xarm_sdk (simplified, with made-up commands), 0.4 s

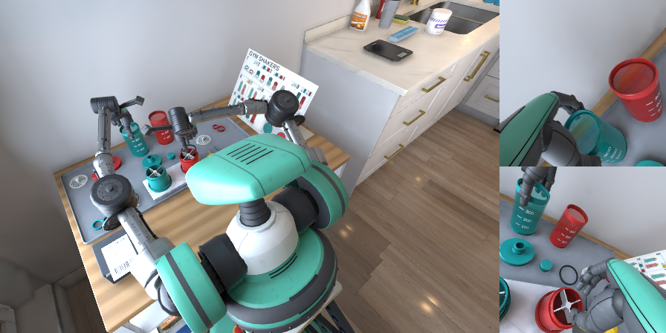R 571 -21 133, 0 -1 -100, 92 -39 0, 28, tips 15 25 124, 24 68 125, 7 68 125, -10 40 66, -21 39 59. L 798 107 124, 0 -1 -100, -97 26 0, 65, tips 15 -6 125, 25 -85 125, 7 -86 125, -10 -41 57, -22 -41 52. Base. Camera -116 193 786, 53 -39 -75, -61 -79 -2
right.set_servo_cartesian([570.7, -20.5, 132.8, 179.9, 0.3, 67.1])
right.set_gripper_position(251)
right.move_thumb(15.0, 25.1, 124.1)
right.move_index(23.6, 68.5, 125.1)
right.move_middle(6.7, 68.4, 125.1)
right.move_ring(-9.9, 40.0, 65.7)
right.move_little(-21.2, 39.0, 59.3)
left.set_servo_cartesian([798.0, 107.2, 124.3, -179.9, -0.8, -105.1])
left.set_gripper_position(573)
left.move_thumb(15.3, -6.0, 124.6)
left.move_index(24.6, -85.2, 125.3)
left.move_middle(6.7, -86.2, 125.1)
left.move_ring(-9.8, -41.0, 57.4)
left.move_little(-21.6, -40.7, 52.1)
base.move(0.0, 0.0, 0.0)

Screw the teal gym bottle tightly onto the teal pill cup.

right.set_servo_cartesian([570.6, -20.5, 132.7, 179.9, 0.3, 67.1])
right.set_gripper_position(248)
right.move_thumb(15.2, 25.0, 124.2)
right.move_index(23.5, 68.5, 125.0)
right.move_middle(6.7, 68.7, 125.0)
right.move_ring(-10.0, 40.0, 65.9)
right.move_little(-20.9, 39.0, 59.3)
left.set_servo_cartesian([797.9, 106.8, 141.9, -179.9, -0.8, -105.1])
left.set_gripper_position(443)
left.move_thumb(17.2, -39.3, 119.5)
left.move_index(22.9, -68.2, 123.5)
left.move_middle(6.3, -69.0, 122.2)
left.move_ring(-10.7, -43.4, 55.5)
left.move_little(-21.5, -41.3, 50.7)
base.move(-0.1, -0.1, 0.0)
